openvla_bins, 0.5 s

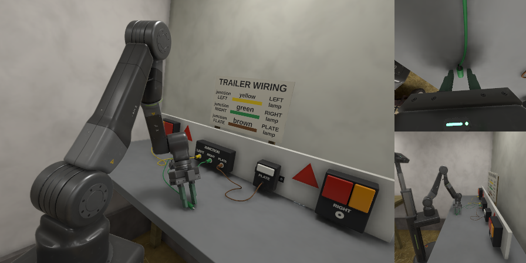R -28 258 728, 19 97 -16, 77 -5 64, 31. Base. Camera 436, 12 -97 -23

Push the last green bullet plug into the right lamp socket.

127 122 127 128 126 128 1 128 128 128
